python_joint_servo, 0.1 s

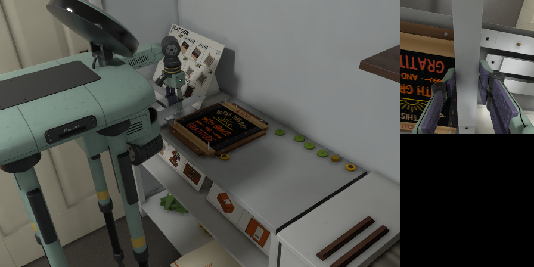R joints -104 105 64 123 63 103 146, 499 220 95, 0 0 -100, -15 99 0, 35. Torso joints 570. Base. Camera -187 -972 848, 46 70 -55, 81 -58 -5
arm.servo_j([-1.817, 1.824, 1.110, 2.146, 1.093, 1.798, 2.543])
arm.gripper.move(0.035)
torso.move(0.570)
base.move(0.000, 0.000, 0.000)

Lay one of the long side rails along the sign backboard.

arm.servo_j([-1.740, 1.815, 1.124, 2.109, 1.118, 1.810, 2.644])
arm.gripper.move(0.028)
